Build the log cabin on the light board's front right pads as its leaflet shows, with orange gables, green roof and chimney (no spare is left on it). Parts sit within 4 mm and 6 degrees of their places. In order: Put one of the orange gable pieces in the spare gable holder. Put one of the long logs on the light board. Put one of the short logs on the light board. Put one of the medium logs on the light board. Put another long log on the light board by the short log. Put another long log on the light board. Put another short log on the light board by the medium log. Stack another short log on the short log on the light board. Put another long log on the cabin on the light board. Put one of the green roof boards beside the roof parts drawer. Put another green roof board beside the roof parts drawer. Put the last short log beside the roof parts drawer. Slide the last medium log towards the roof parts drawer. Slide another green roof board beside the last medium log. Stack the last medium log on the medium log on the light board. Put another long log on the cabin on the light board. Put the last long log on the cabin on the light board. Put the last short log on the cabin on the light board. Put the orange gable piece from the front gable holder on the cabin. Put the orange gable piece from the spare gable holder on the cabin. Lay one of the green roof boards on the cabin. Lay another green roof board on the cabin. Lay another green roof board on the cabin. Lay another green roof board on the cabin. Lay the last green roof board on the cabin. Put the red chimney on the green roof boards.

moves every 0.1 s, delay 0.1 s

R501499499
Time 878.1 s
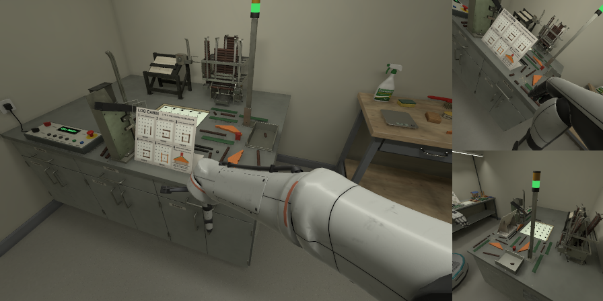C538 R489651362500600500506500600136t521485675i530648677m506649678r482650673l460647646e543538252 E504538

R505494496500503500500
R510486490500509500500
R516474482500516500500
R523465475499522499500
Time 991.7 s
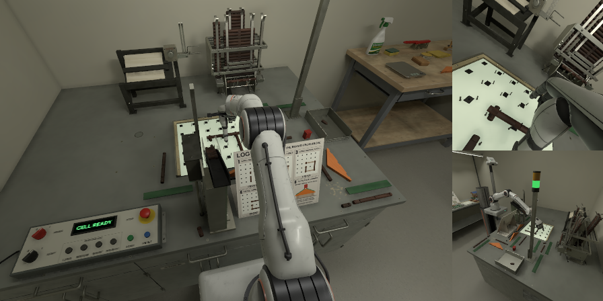C547 R499698470496600504481495598097t522486676i521647677m509562606r486557593l469556585e523588344 E488547

R552491487494500501500t499511500i500489500
R562491483494500501500t499511500i500489500
R565492481494500501500t500511500i500487500
R566494480494499502500t500511500i500487500
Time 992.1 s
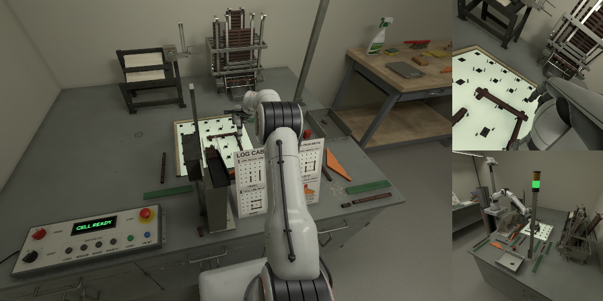C547 R523694464495600497482502598071t521504677i521629678m509562606r486557593l469556585e537582342 E488547

R567497479494499502500t500510500i500488500
R567497478495499502500t500510500i500488500
R565497477495499502500t500509500i500488500
R567497476496500502500t500509500i500488500
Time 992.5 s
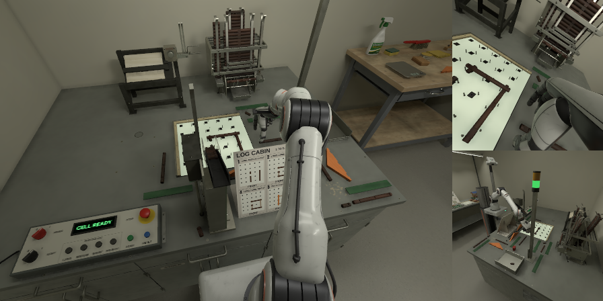C547 R548693456493599490480508598053t521515677i521615678m509562606r486557593l469556585e547580340 E488547

R567498475497500502500t500509500i500488500
R565498474497499502500t500510500i500495500
R563498473497499502500t500510500i500495500
R562499470498500502500t500500499
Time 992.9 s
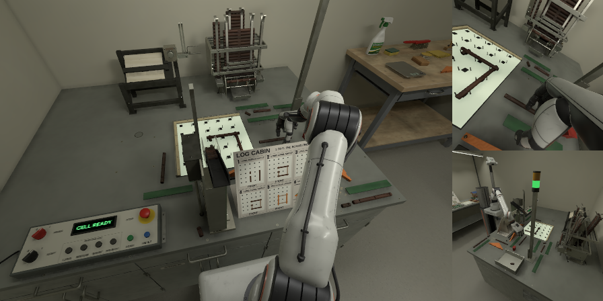C547 R577692445490598486479512597035t521526677i522601678m509562606r486557593l469556585e561581336 E488547

R562500468499500502500t500503499i500492499m500500498r500500498l501500498
R560501466t500504500i500499500m499500500r500500501l501500500
R559502464t500505500i500497500m500500499r500501500
R558503461501499500500t500500501i500502500m500500501r500500501l500500501
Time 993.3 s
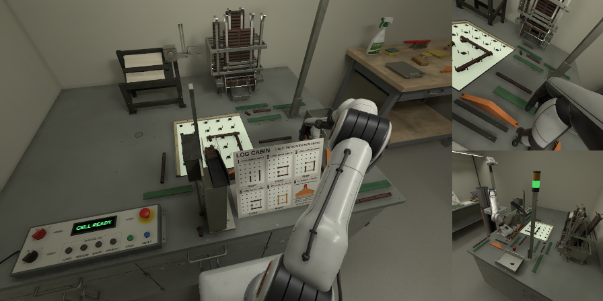C547 R604693432487598485478512597027t521531676i522596678m509562604r486557593l470556584e574583331 E488547

R555504459502499499500t500501500i500499500
R554505457503500497500i500501500
R552505456504500496500
R552506454504500495500
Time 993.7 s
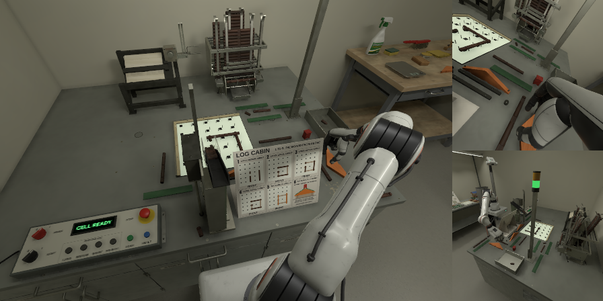C547 R629695414489599488478509597025t521533677i522598678m509562605r486557594l470556585e586583322 E488547

R552506454504500495500i499501500
R550506456504500496500
R548506457504501496500
R540505464504501496500
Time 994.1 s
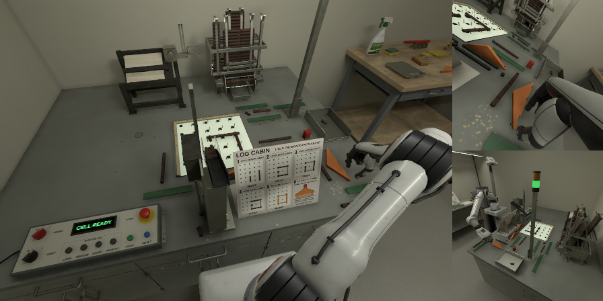C547 R655698393496600496478503598025t521534677i521599678m509562605r486557594l470556585e598584310 E488547

R529503473503500496500
R516502484501500497500
R505500493
R500499499
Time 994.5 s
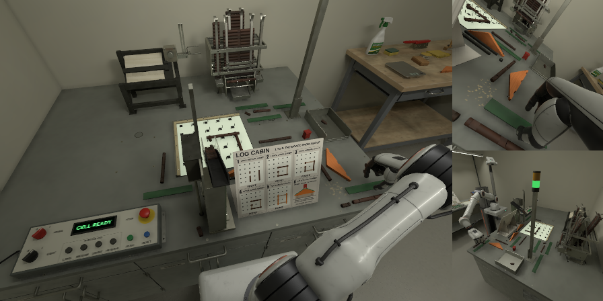C547 R666700383500600501479499598025t521534677i521599678m509562605r486557594l470556585e601585305 E488547

hold
hold
hold
hold
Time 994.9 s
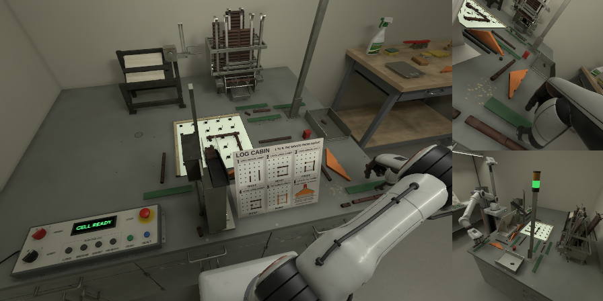C547 R666700383500600500479500598025t521534677i521599678m509562605r486557594l470556585e601585305 E488547

R497499500
hold
hold
hold
R500506500
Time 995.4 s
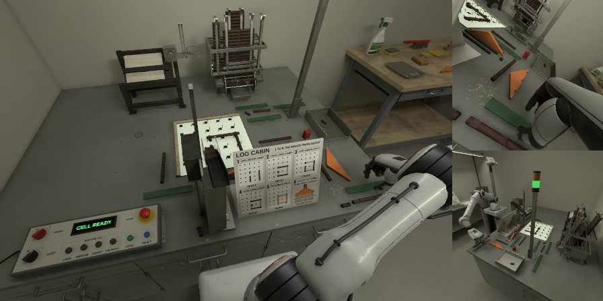C547 R666700383500600500479500598025t521534677i521599678m509562605r486557594l470556585e601585305 E488547

R500512499
R500515499
R500512499
R499509499
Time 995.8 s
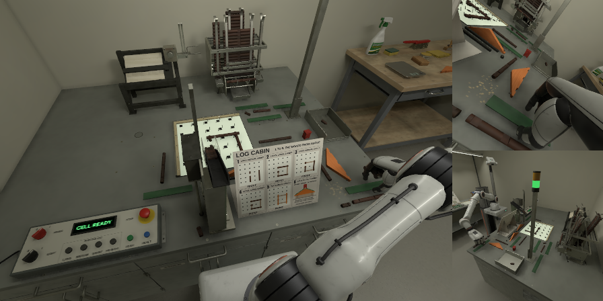C547 R666705383500600500479500598025t521534677i521599678m509562605r486557594l470556585e602588306 E488547

R499505499
hold
hold
R499499500
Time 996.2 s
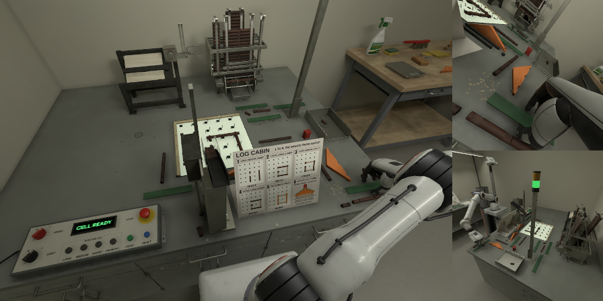C547 R666708383500600500479500598025t521534677i521599678m509562605r486557594l470556585e603589306 E488547

hold
Rt500503500i500498500
Rt500505500i500495500
hold
Rt500504500i500495500
Rt500504500i500495500
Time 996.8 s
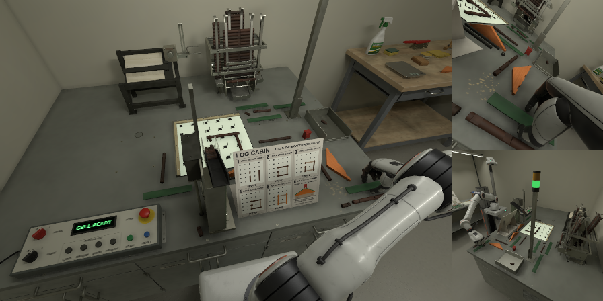C547 R666708383500600500479500598019t522538677i521595678m509562605r486557594l470556585e603589306 E488547

Rt500504500i500495500
Rt499500500i500499500
Rt500503499i500496499m500500499r500500499l500500499
Rt500507498i501492498m500499495r500500496l501500496
Rt501510497i501490497
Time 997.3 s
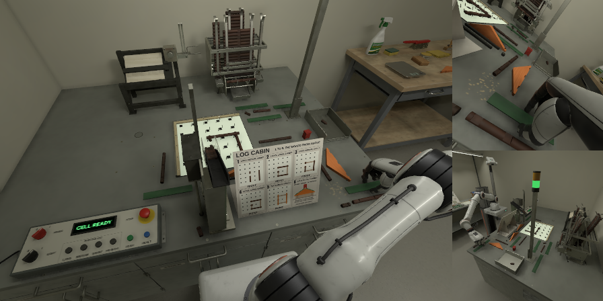C547 R666708383500600500479500598017t521539677i522592678m509562605r486557593l470556584e603589306 E488547

Rt501509498m500500495r500500496l501501496
Rt501510498i501490498m500500495r500500496l501501496
Rr500501496
R499499504500498500500m500500496r500501496l500501497
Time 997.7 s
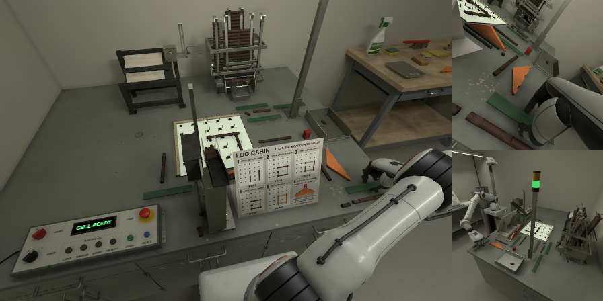C547 R666708383500600500479500598015t521540676i522591678m509562599r486557588l470556579e603589306 E488547

R498500508500495500500m500500496r500501496l500501497
R497500509500494500500
R497500508500494500500m500500496r500501496l500501497
R497500508500494500500t501510498m500501496l500501497
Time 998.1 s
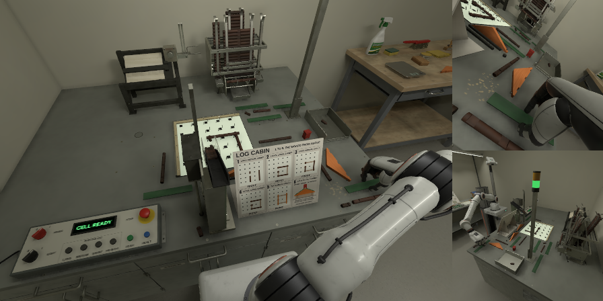C547 R666707386500600500473500596014t521541676i521590678m510562594r486558583l470558575e603592308 E488547

R497500508500494500500t501507498i501494498r499502498
R498500505t501506499i501495499m499501500r499502500l500500501
Rm499500503r499501502
Rt500506499r500500503l501499503
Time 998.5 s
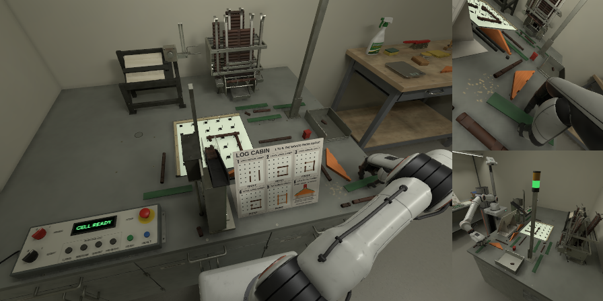C547 R665707389501600500466501594015t522541676i522591678m510563590r486559581l469559573e603596310 E488547

hold
Rt500504499i500495498m500500502
Rt500501500i500498500m501500500r500500499l500500499
Rt500499500i500501500m500500499l499501499
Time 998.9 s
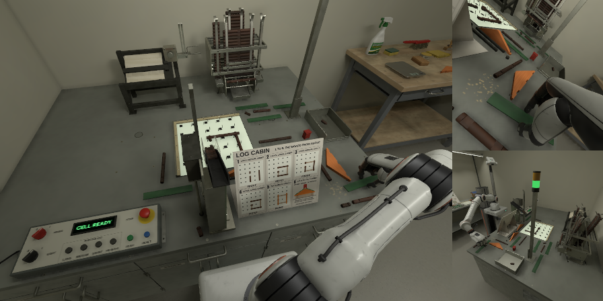C547 R665707390500600500466500594015t522541676i522591678m509562593r486559584l470558576e603597310 E488547

Rt500499500i500502500
Rt500498500i500502500
Rt500498500i500503500
Rt500494500i500507500m500500502r500500501l501499501
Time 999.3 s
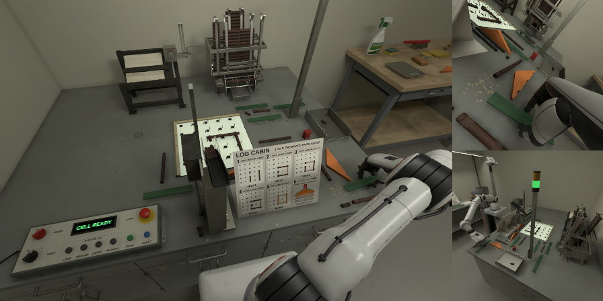C547 R665708389500600500466500594018t521539677i522593678m509562592r486559583l468559575e603597310 E488547

Rt500490500i500513500m500499507r500499506l501498504
Rt500492500i499513499m500500506l501499504
Ri499510499m500500509r500499506l500501504
Ri499502500m500500507r500498504l500500504
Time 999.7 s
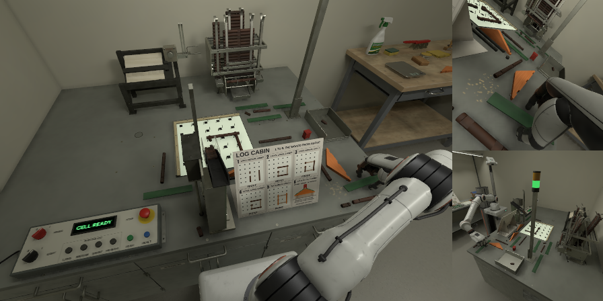C547 R665708389500600500466500594033t521530677i521606678m509562598r486558588l469557579e603597310 E488547

Ri500497500r500499504l500500502
Rr500500503l500500502
Ri500496500m500500501r500501502l501499502
hold
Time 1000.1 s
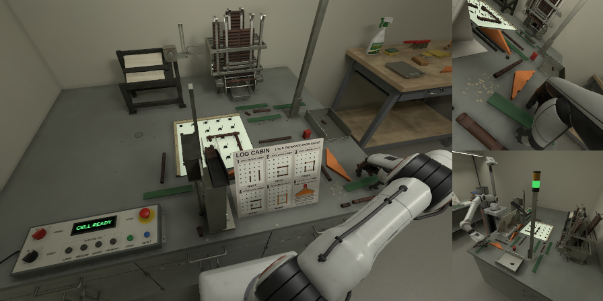C547 R665708389500600500466500594033t521529677i521606678m509562604r486557592l469557582e603597310 E488547

Rr500500501
Rl501499501
hold
R499497500
R499490500l500500501
R500482499
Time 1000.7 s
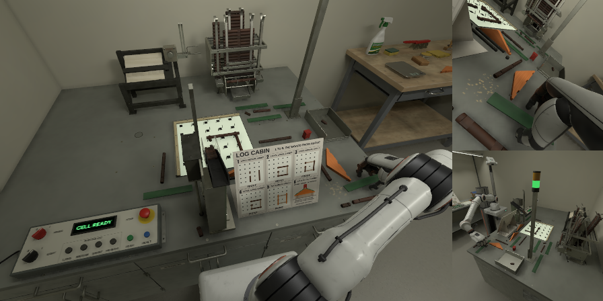C547 R665706390500600500466500594032t521529677i521604678m509561605r486557594l470556584e603596310 E488547

R501479497
R502481495500501501500
R506488488500502503500
R510493482499503505500
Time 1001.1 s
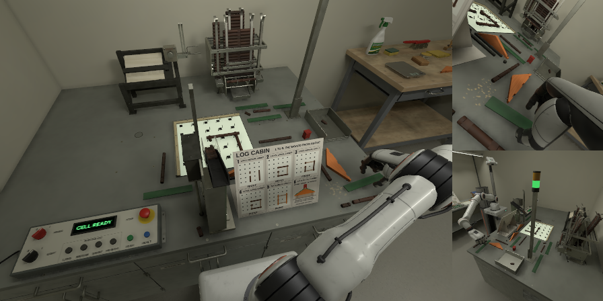C547 R666699387499600500468500595032t521529677i521604678m509561605r486557594l470556585e603592308 E488547

R512494478499504505500
R511494480499504505500
R507496487500503503500
R502499496
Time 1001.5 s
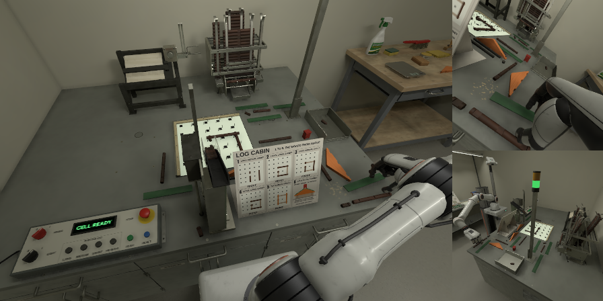C547 R671697380493600499473499596032t521529677i521604678m509561605r486557594l470556585e605593305 E488547

hold
R499499499499500500500
R499499499
hold
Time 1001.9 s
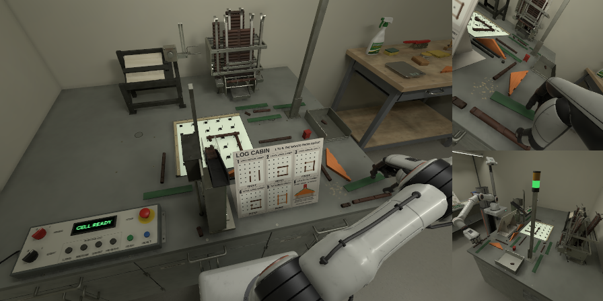C547 R671697379492600499473499596032t521529677i521604678m509561605r486557594l470556585e606594304 E488547

hold
Rt500496501i500506501
Rt500482503i500521503
Rt500469501i500530501
Rt501466499i501536497
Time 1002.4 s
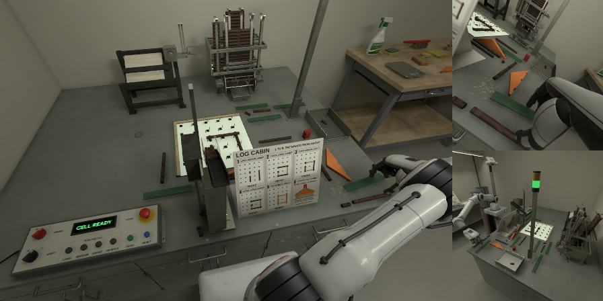C547 R671697379492600499473499596050t521518679i521618681m509562605r486557594l470556585e606594304 E488547

Rt501475497i501525496
Rt500484497
hold
hold
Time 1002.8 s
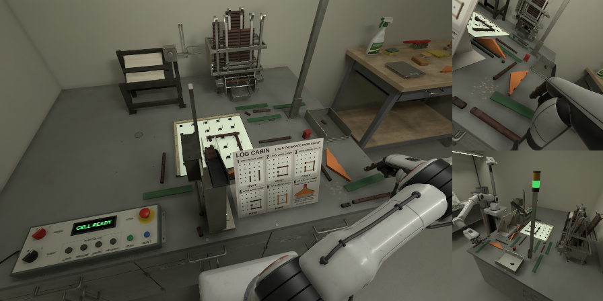C547 R671697379492600499473499596096t522487676i522647677m509562605r486557594l470556585e606594304 E488547

hold
hold
Rt500509501i500495501
Rt500514501i500490501
Rt500515501i500488501
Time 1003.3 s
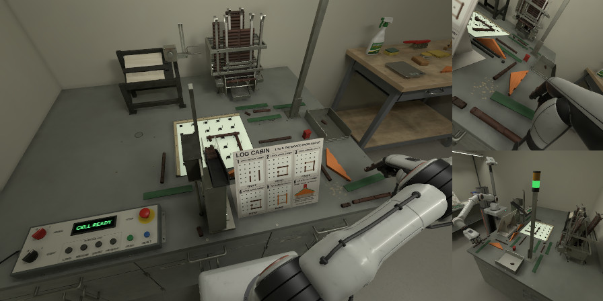C547 R671697379492600499473499596087t522493677i522640679m509562605r486557594l470556585e606594304 E488547

Rt500512500i500491499
Rt500513500i500491499
Rt500513500i500489500
Rt500513500i500488500
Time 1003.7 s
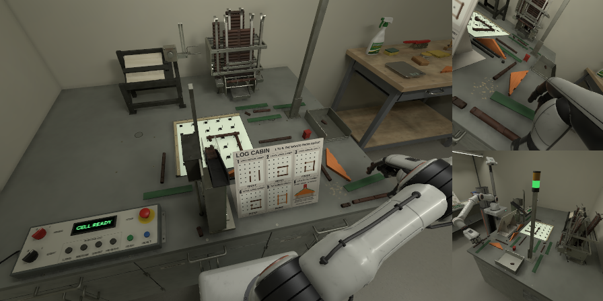C547 R671697379492600499473499596067t522507677i522629678m509562605r486557594l470556585e606594304 E488547

Rt500511500i499487500
Rt500510496i499489497
Rt500509490i500488488
Rt501509483i502488480
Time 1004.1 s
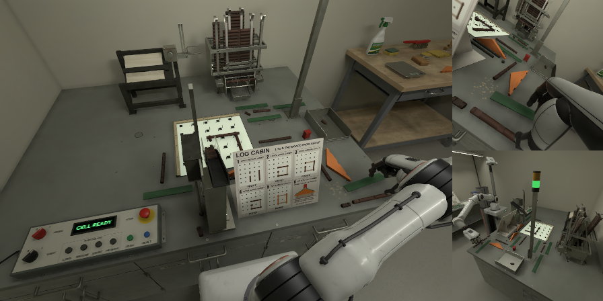C547 R671697379492600499473499596044t522522675i521612676m509562605r486557594l470556585e606594304 E488547

Rt501506485i502489482
Ri502490490
Rt501507494i501489498
Rt502512496i501495500
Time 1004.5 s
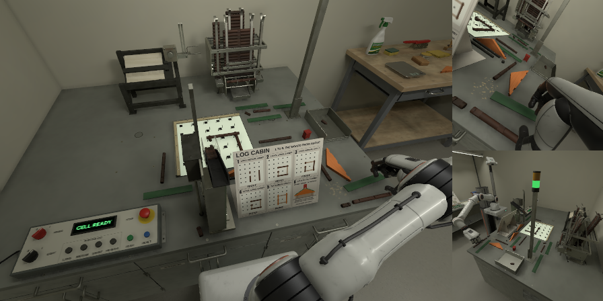C547 R671697379492600499473499596027t523531658i524596657m509562605r486557594l470556585e606594304 E488547

Rt501511497i500495500
Rt501507499
Rt500499500i500499500
Rt500499499i500498499m500500499r500500499l500500499
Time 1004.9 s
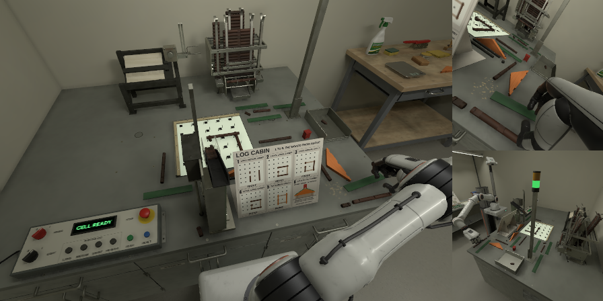C547 R671697379492600499473499596014t524541655i524591657m509562605r486557594l470556585e606594304 E488547

Rt500498500i500499500m500500501r499500500l501500500
hold
Rt500503499i500497499m500501500r500500499l500500499
Rt500502500i500499500m500501500r501500500l500499500
Rt500503500
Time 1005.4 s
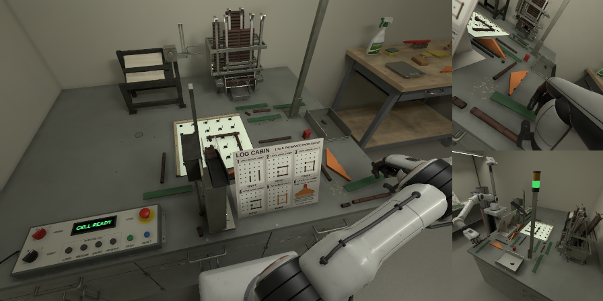C547 R671697379492600499473499596014t524541654i525590656m509562605r486557593l470556584e606594304 E488547

Ri500501500r500500501l501500501
hold
R499502496500501501500
R499511487498502505500
R499519480497503507500
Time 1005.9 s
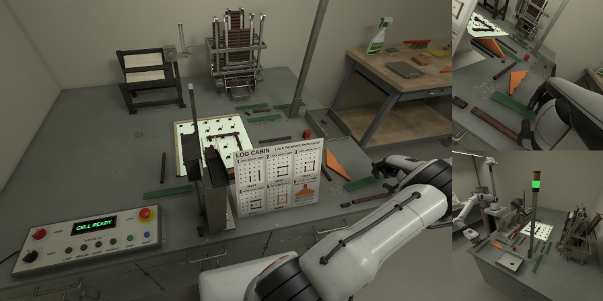C547 R671698378491600499474499597012t524543655i525591656m509562605r486557594l470555585e606594304 E488547

R500520479498503508500
R499515483498503506500
R499508491
R498501498499500501500
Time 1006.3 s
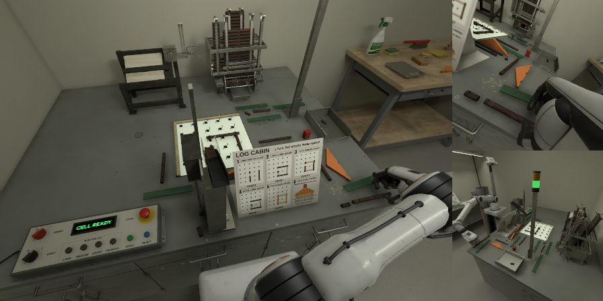C547 R670706370481598496478500598012t524543655i525591656m509562605r486557594l470555585e610601301 E488547

hold
R499499500500500500500
hold
hold
R500506499
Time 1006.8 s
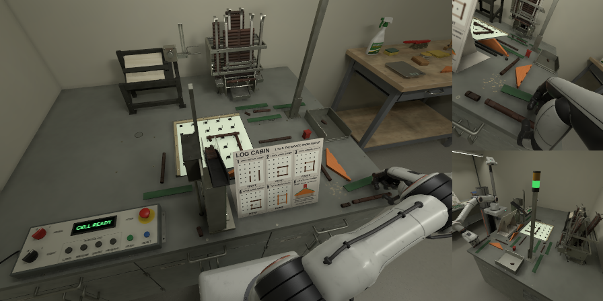C547 R670706370480598496478500598012t524543655i525591656m509562605r486557594l470555585e610602301 E488547

R500512498
R500515498
R500512499
R499509499
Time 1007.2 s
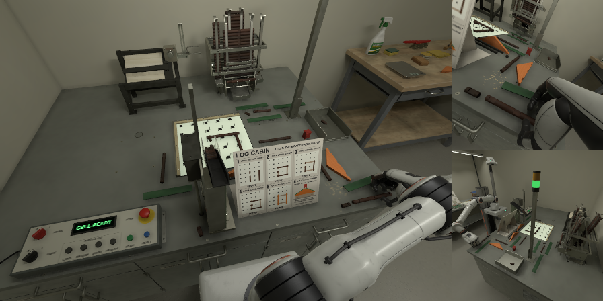C547 R670710370480598495478500598012t524543655i525591656m509562605r486557594l470555585e611605301 E488547

R499505500
R499502500
hold
hold
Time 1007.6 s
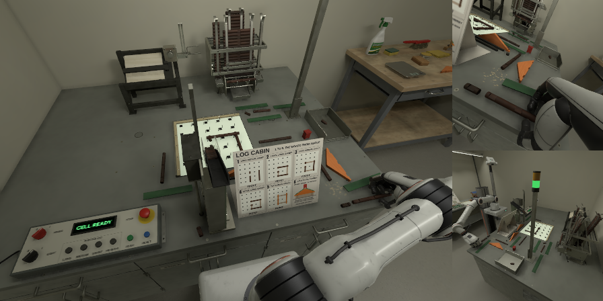C547 R670714370480598495478500598012t524543655i525591656m509562605r486557594l470555585e611607302 E488547

Rt500502500i500498500
Rt500505500i500495500
hold
Ri501495500
Rt500502500i501495500
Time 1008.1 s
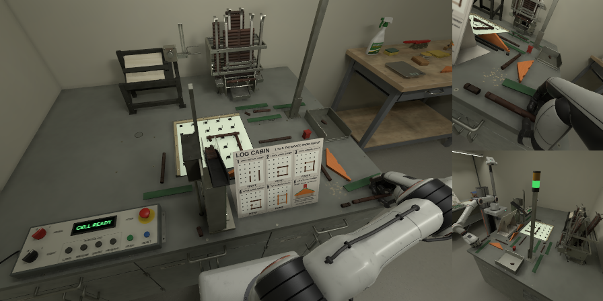C547 R670714370480598495478500598007t524547655i525587657m509562605r486557594l470555585e611607302 E488547

Rt500502500i501495500
Rt500503500i500499500
Rt500500499i500499499r500500499l500500499
Rt500503498i500496498m500500497r500501496l500500497
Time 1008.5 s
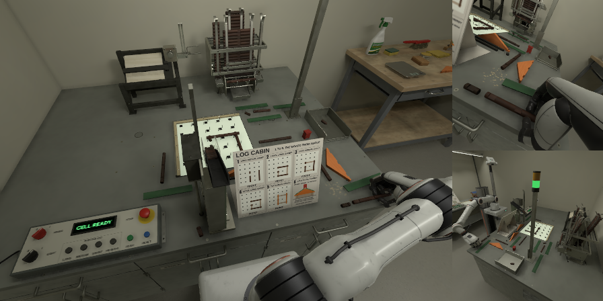C547 R670713370480598495478500598003t524548655i526583657m509562605r486557594l470555585e611607302 E488547

Rt501505497i501493496m500499495r500500496l501500496
Rr500500496l501501496
Rt501507497i501493497m500500495r500500496l501501496
Ri501494498m500500495r500500496l501501496
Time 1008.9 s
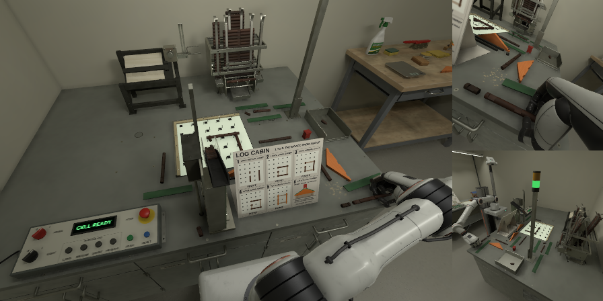C547 R670714370480598495478500598002t524548654i526582655m509562601r486557590l470556581e611607302 E488547

Rr500501496
R499497500m500500496r500501496l500501497
R499490500m500500496r499501496l500501497
R498481500
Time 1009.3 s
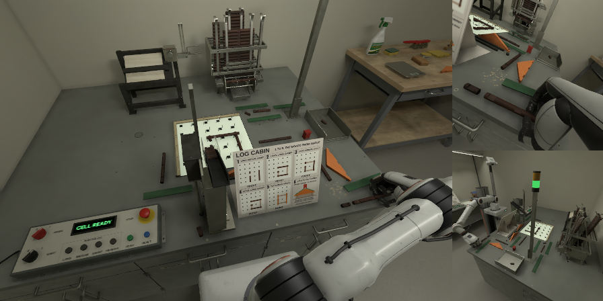C547 R670713370480598495478500598002t524549654i526581656m509562595r486558585l470557576e611606301 E488547

R491478505499500500500m500500496r499501496l500501497
R481480513497500501500
R466484524494499502500m500501497r500502498l500501498
R453486531493499502500
